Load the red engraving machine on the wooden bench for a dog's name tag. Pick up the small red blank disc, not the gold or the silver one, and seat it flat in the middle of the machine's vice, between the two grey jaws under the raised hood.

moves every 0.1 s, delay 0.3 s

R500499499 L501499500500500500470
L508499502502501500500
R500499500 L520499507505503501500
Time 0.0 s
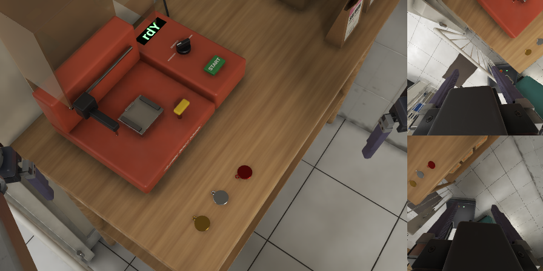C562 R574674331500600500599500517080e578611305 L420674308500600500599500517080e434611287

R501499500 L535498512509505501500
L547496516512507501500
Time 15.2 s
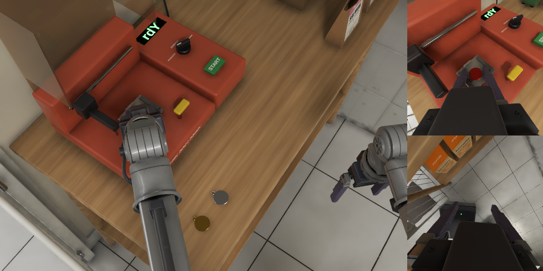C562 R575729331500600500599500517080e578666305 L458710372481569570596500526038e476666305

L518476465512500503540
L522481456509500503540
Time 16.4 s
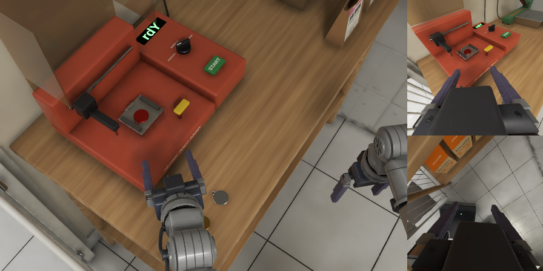C562 R575729330500600500599500517080e578666305 L476698338478551583597500526077e494666261

hold
L495500508499499500460
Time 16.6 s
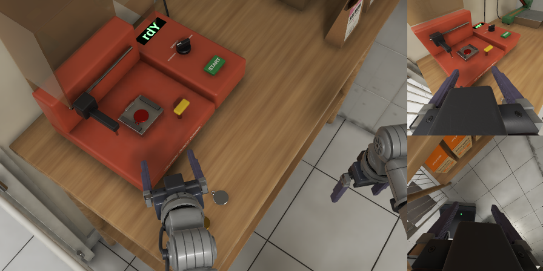C562 R575729330500600500599500517080e578666305 L476698338478551583597500525080e494666262

L490502517499499499460
L484504527497499499460
L482506531496499499500
L481508535495499499500
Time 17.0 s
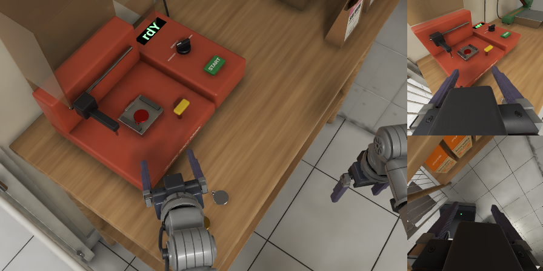C562 R575729330500600500599500517080e578666305 L475698339478551583597500526080e493666263

L482509534495499498460
L483511534493499498460
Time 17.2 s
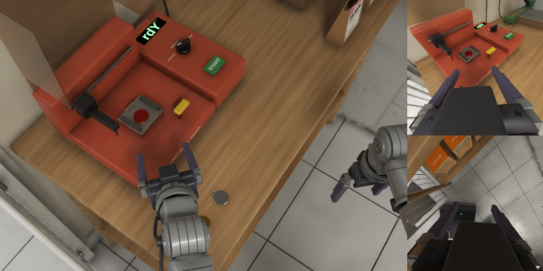C562 R575729330500600500599500517080e578666305 L472699344478552582596500526079e491666268

L485513532493499498460
L488512527493499498463
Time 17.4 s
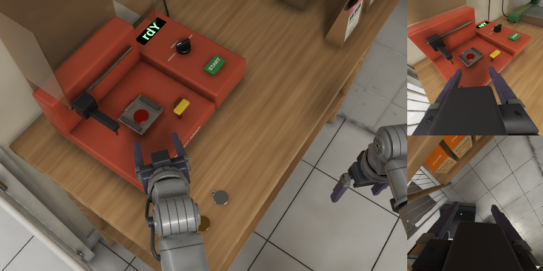C562 R575729331500600500599500517080e578666305 L468701351477555580596500527061e488666276

L492510519494500498500
L496506510496500499500
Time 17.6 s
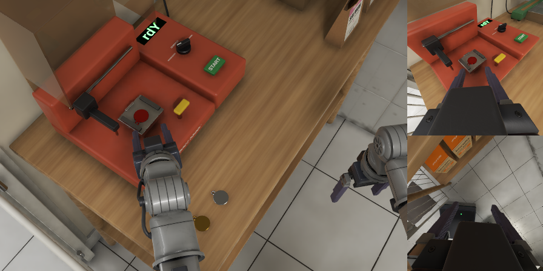C562 R575729331500600500599500517080e578666305 L465703358478559578596500528043e484666285

hold
hold
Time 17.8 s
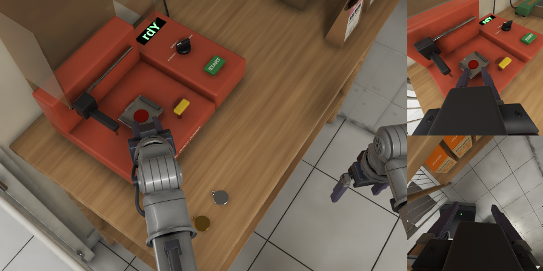C562 R575729331500600500599500517080e578666305 L462706364478563575596500528025e481666293

hold
hold
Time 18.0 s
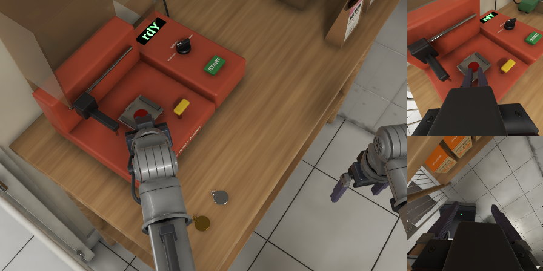C562 R575729331500600500599500517080e578666305 L461708367479566573596500528007e480666297

hold
L501501501499500500500
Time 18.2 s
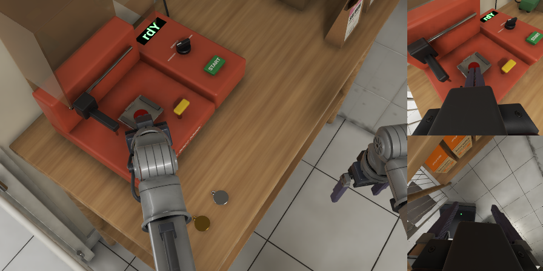C562 R575729331500600500599500517080e578666305 L461708367479566572596500528002e480666297

L501503501498500500500
L500504502497500499500
L500504501497500499500
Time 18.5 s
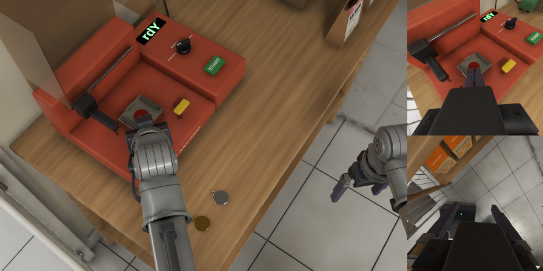C562 R575729331500600500599500517080e578666305 L461708367479566572596500528002e480666297

L500505501497500499500
L500504500497500499500
